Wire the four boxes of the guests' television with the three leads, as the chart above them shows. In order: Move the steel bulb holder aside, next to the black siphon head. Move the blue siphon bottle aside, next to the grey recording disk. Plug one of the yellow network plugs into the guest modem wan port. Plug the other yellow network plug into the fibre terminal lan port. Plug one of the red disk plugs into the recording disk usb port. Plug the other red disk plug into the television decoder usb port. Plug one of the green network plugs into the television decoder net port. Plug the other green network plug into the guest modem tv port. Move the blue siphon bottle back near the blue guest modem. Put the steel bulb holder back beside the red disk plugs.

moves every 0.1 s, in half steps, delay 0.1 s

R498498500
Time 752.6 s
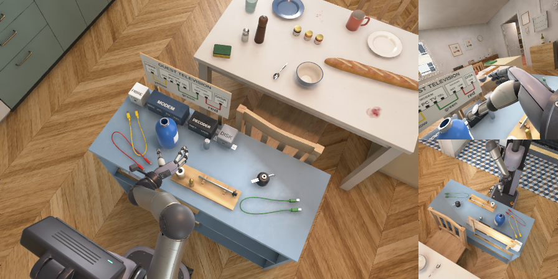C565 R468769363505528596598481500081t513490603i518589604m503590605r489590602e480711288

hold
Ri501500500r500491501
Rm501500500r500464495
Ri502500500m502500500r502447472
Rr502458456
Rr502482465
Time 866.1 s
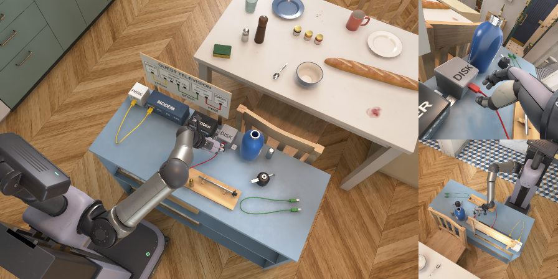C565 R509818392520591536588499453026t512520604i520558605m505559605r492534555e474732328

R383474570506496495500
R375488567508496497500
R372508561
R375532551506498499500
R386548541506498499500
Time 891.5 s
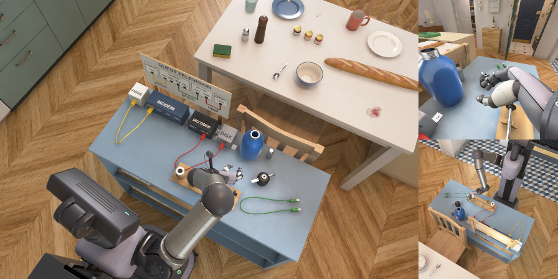C565 R529808359537567564587500450018t512524605i520554606m505555605r492534555e507719304

R576518445501542506500t501514496i499493498m500493498r500500498
R586518440501546506500t500501500i500499500m500499500r500500501
R589520437501548506500t500497501i500501501r500500501
R589520437501548506500r500500501
R589520437501550506500
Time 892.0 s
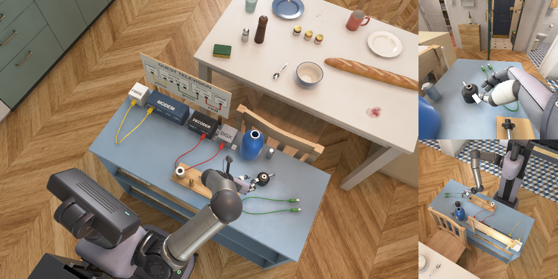C565 R546812348551569552569504428010t513529604i520551605m505552605r492534556e512722301

R589520437501550506500
R587520438501548508500
R586520440499546512500
R582520444496542519500
R579520449495538525500
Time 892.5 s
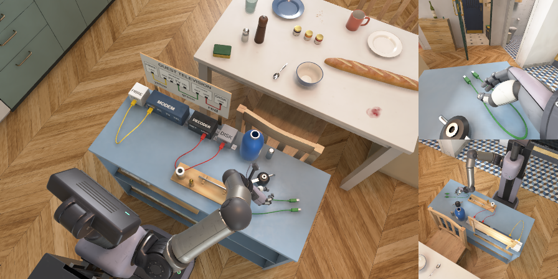C565 R564816335561572534542507409012t513527605i520551605m505552605r492534556e519727296

R575522451493536531500
R573522451496534535500
R571522454496532535500
R565520456498530532500
R554516464499524526500
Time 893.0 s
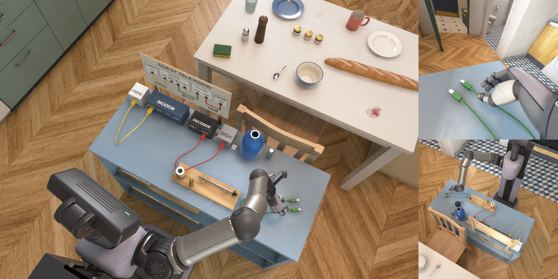C565 R579821325550585517516510402012t513527605i520551605m505552605r492534556e526734290

R539510471500518520500
R522504483
R509500491500506504500
hold
hold
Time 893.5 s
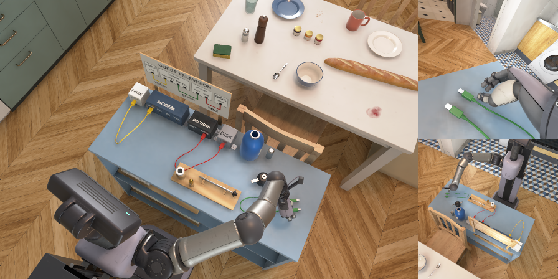C565 R585824320541590512505511401012t513527605i520551605m505552605r492534556e529740289

hold
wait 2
R504506500509498505500
R512516499515498512500
R522526496527496521500
R525534493533494524500
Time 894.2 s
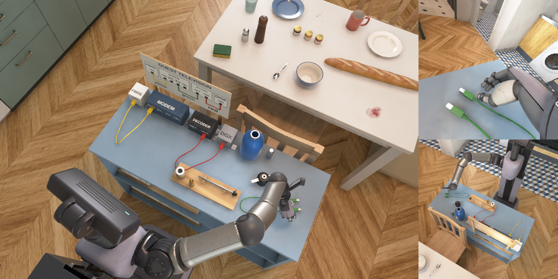C565 R586825320538591516505516401012t513527605i520551605m505552605r492534556e530741287

R525536493533494524500
R521534494529494521500
R514530496520496514500
R506524499
R500514504506498503500
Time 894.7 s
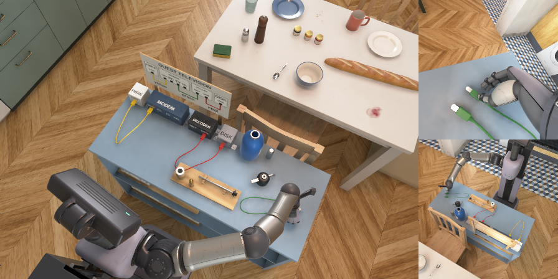C565 R591832320524591535505535406012t513527605i520551605m505552605r492534556e533747280

R499508508504498502500
R500508514500500500500t499499500
R500508518494500501500
R498508520486500500500
R496506521478500499500t499502500
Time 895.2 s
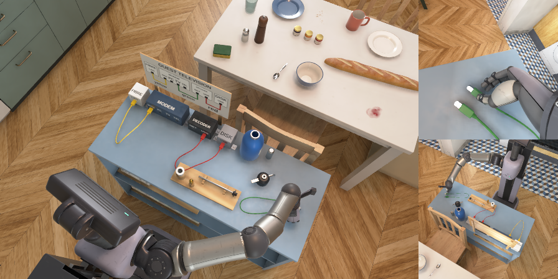C565 R591833322523590536505536407015t513525605i520551605m505552605r492534556e533749280

R496506519470500497500
R498508516464500498500t499504500
R498508516457500497500t499505499
R496506519457500497500
R494504515466500498500t500504499
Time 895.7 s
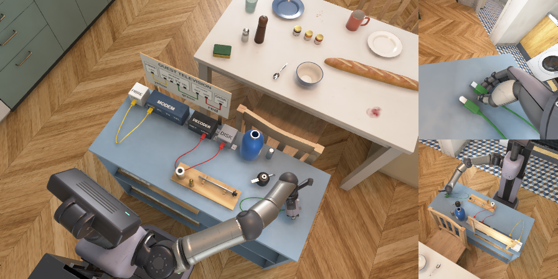C565 R591834324524596516505515401014t512525605i520552606m505552605r492534556e531753293

Rt500504499
hold
Rt501506499i500497499
Rt501512497i499494498m500496499r500500498
Rt502518494i499490497m500492497
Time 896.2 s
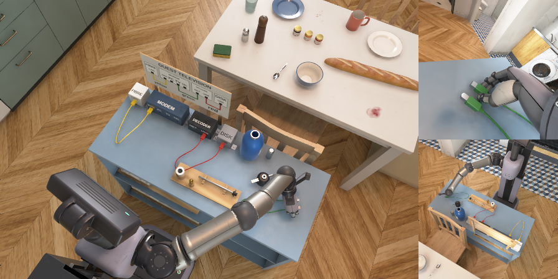C565 R591834325524597505505503400013t512527605i520552606m505553605r492534556e528759301

Rt502520492i498489496m499491496r500500497
Rm499490496
Rr500500498
Rr500500498
Rr500500498
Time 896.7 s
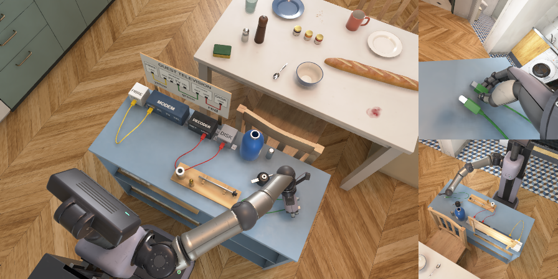C565 R590834325524597504505503400011t512528604i520551605m505552604r492534552e528759302

hold
Rt503520493r500500498
hold
hold
Rr500501498
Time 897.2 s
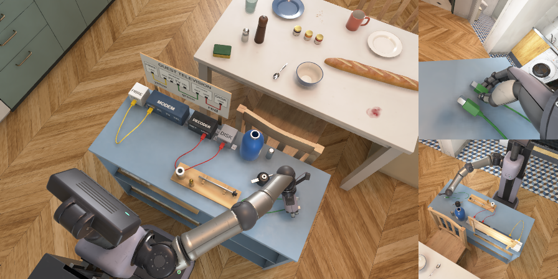C565 R590834325524597504505503400011t512528604i520551605m505552604r492534549e528759301

hold
hold
R498498502
R498492502t503520492m499491497r500501499
R494482501500498498500
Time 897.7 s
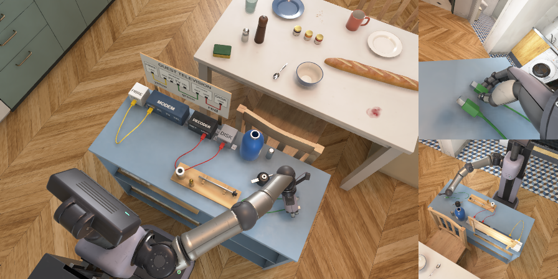C565 R590834325524597504505503400011t512528605i520551605m505552604r492535547e528759302

R492468499500496496500t503517493i499491497m500492497
R486454498499492494500t503514495i499492498m500494498r500501500
R477444497499488492500
R471436495499484490500t502514495
R469430493501482490500t502515495m500493497
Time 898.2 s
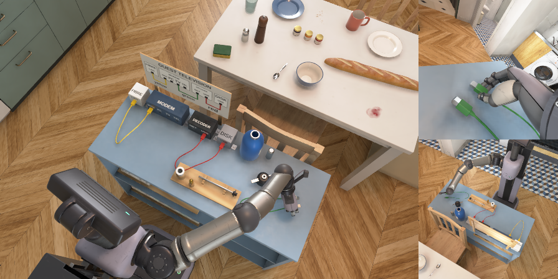C565 R589828325527596505510503401011t513528604i520551606m505552605r492537547e528752299

R471420495501480490500t502517494i498491497m500492497
R476412499501478488500t502519493i498490496m499491496
R480400504500474486500t502520493i498489496
R485392506502468484500
R485382508504464483500
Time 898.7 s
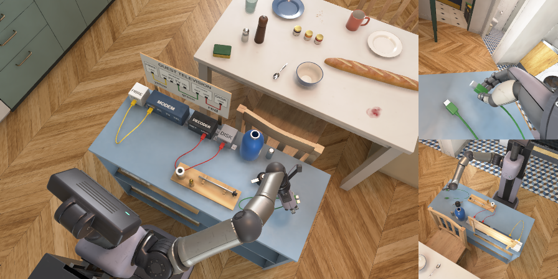C565 R584811325534593511526502403011t512528604i519551605m505552605r492537547e527736289

R485378508504460481500e470424435
R487376510506458481500
R491376513506458481500
R502376516508458481500
R510376521510458483500t502515495i500492497m500494497
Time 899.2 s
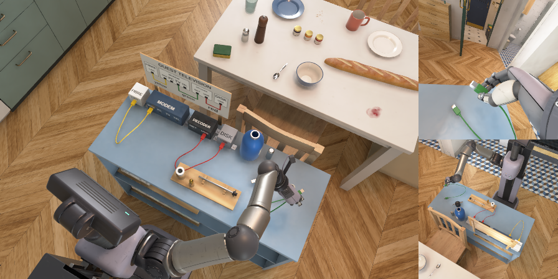C565 R582787328540588525551501414011t512528605i519551605m505552605r492537547e522722276

R521374524512460483500t501514495
R525372527512462485500
R527372527513466486500
R527370527513468486500
R527370527515470486500t502515495i498494498m500494498
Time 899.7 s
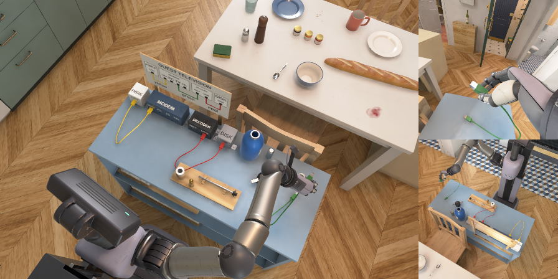C565 R587762333540581542572500431011t511527605i521550605m505552605r492537547e518717265

R525368527515470486500
R525366525515474488500t503517494i498493498m500493497
R521366522515478488500t503516495
R516364520515482488500t503518494i499491497
R510364517515486490500t502519493i499490497m499492497
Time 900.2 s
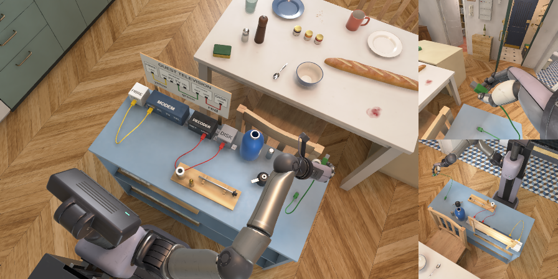C565 R592736339537573557584500445011t512528605i519551605m505552605r492537547e516715263

R500370520515490490500t502520492i499489496m499491496
R489380525515492490500
R471392531513492490500
R458402537511494493500
R446408538511496495500t503518494i498492497m500492497
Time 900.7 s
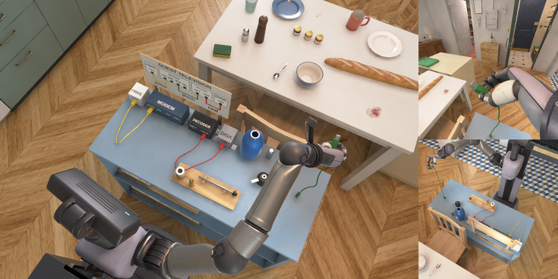C565 R591712344537565566587500451011t511528604i521551605m505552605r492537547e514712268

R440412537511498495500t503514495i498493498m500494497
R434422538511498495500
R428430536509498493500
R426446537507500495500
R424460537506500495500
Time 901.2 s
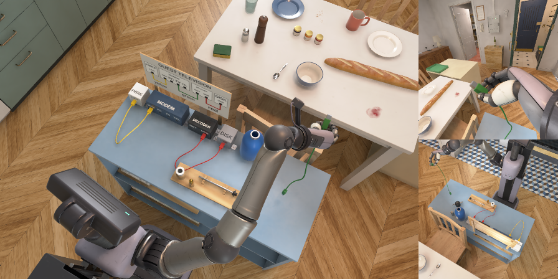C565 R580696351538558571588500453011t512528604i520551606m505552604r492537547e508708274

R428472536504500498500
R432480536504500498500
R435482534
R439484531
R449486526502500500500
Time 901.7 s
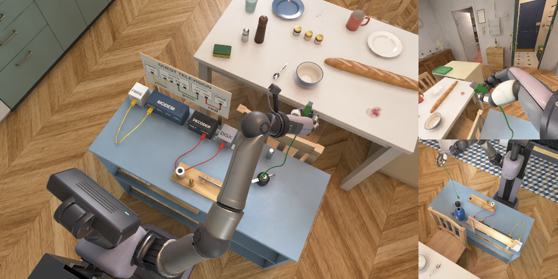C565 R566690358540556573588500452011t512528604i520551606m505552604r492537547e502704276

R462490518
R475494511
hold
hold
hold
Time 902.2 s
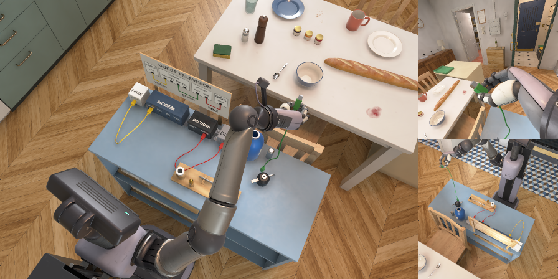C565 R560689361540555573588500452011t512528604i520551606m505552604r492537547e499702278

hold
hold
hold
R496498500t501514495m500494498
hold
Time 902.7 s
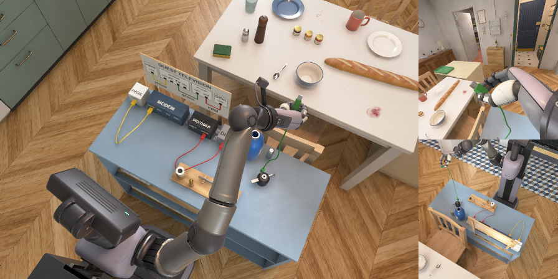C565 R560689361540555573588500452011t512528604i520551606m505552604r492537547e499702278

hold
hold
hold
hold
hold
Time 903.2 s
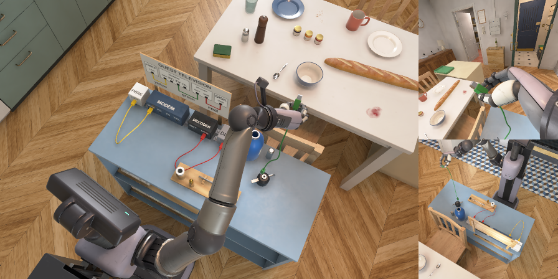C565 R560689361540555573588500452011t512528604i520551606m505552605r492537547e499702278

hold
hold
hold
hold
hold
hold
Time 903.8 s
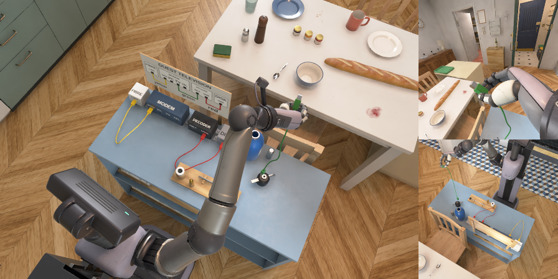C565 R560689361540555573588500452011t512528604i520551606m505552605r492537547e499702278

B500505500
B500514500
B500525500
B500535500
R489496505500500498500 B500544500
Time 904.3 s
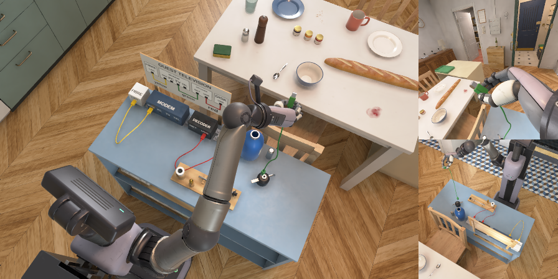C565 R555689364539555573588501452011t512528604i520551606m505552605r492537547e494702281

R494498503 B500552499
B500559499
B500565499
B500569500
B500571500
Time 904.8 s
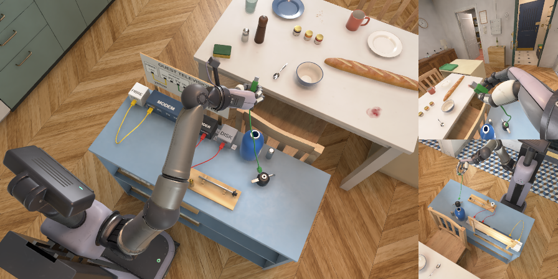C565 R529689378540555573588500452011t511528604i520551606m505552605r492537547e470702293

B500572500
B500572499
B500570499
B500566500
Rt503514496i499492497m500493497 B500561500
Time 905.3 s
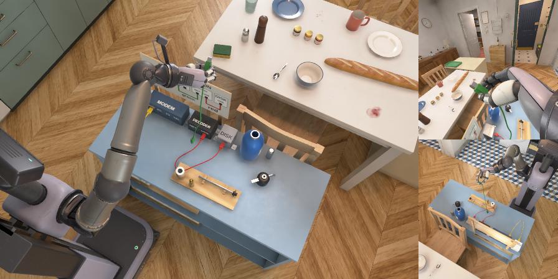C565 R496689395540555573588500452011t512528604i520551606m505552605r492537547e438702310

B500554500
B500547500
B500538500
B500528500
B500518500
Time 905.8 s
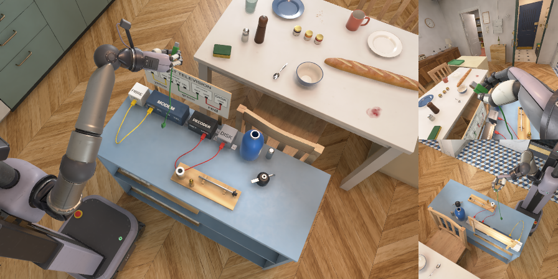C565 R474689407540555573588500452011t512527605i520550605m506552605r492537547e414702323

hold
hold
hold
hold
hold
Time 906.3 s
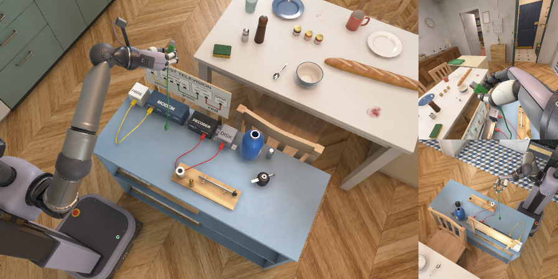C565 R472689407540555573588500452011t512527605i520550605m506552605r492537547e410702325

hold
hold
hold
hold
hold
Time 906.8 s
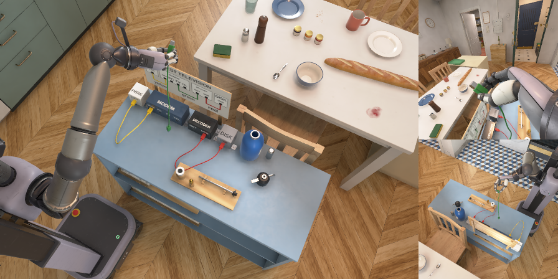C565 R472689408540555573588500452011t512527605i520550605m506552605r492537547e410702325

hold
hold
hold
hold
hold
